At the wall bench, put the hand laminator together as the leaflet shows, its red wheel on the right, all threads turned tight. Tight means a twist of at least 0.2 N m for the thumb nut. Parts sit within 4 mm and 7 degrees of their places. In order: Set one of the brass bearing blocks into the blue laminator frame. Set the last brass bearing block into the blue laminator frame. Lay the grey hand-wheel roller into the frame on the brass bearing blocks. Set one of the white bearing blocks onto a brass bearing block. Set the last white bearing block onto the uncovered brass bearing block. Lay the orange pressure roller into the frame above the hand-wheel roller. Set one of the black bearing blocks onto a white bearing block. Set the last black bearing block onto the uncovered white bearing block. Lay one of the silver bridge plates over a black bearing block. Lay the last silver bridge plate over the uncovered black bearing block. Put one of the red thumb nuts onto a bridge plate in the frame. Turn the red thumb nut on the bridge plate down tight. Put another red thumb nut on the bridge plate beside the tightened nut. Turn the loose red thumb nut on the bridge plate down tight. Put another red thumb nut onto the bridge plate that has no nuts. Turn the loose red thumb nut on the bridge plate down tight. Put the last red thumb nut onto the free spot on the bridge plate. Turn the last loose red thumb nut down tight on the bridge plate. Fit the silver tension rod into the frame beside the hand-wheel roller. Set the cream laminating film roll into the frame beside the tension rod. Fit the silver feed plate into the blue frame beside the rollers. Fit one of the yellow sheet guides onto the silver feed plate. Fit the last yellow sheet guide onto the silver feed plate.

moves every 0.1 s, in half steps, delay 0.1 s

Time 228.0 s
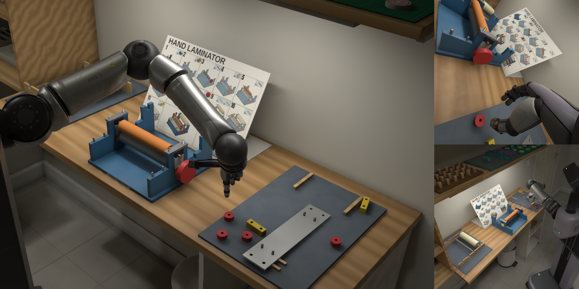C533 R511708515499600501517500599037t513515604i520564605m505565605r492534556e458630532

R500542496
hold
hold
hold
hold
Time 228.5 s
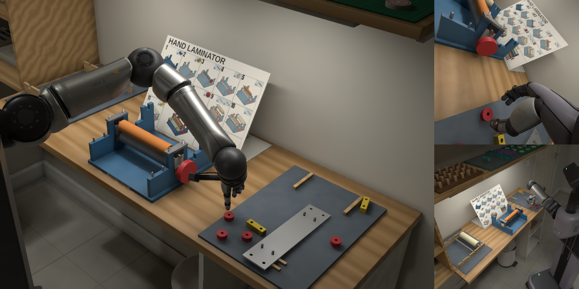C533 R511716514500600500520500598038t513514604i520565605m505565605r492534556e460634530

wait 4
R498498502
hold
hold
R498516502502498500500
R498532500
R498548500
R498554500
R498552500
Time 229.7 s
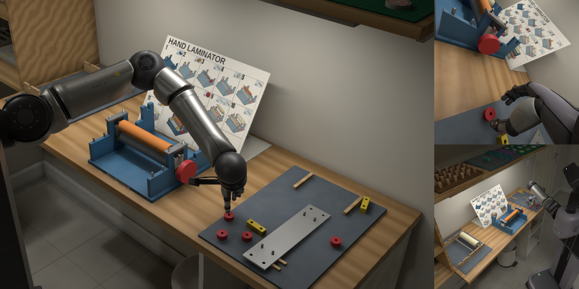C533 R511719514500600500519500598038t513514604i520565605m505565605r492534556e461636528

R498546500
R498532500
hold
hold
hold
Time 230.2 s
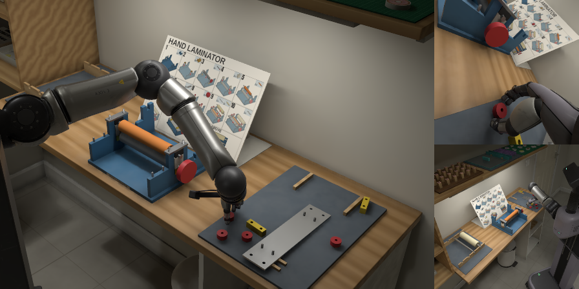C533 R511728514500600501519499598038t513514604i520565605m505565605r492534556e463640526

hold
Rt500504500i500496500m500496500
Rt500505500i500495500m500490500
Rt500505500i500495500
Rt500504500i500495500m500495500
Rt500504500i500495500m500497500
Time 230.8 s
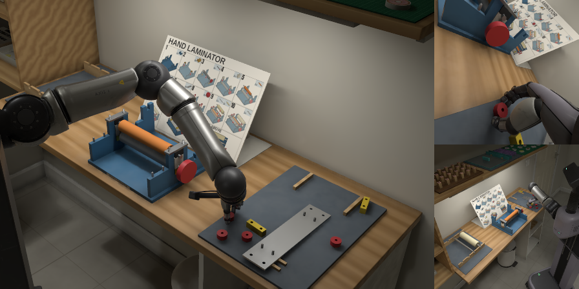C533 R511728514500600501519499598028t513518604i520560605m505557605r492534556e463640526

hold
Rt500505499i500497499m500497499r500500499
Rt501517495i499492498m500492497r500500498
Rt502525491i498489496m500488495r500500497
Rt502522492
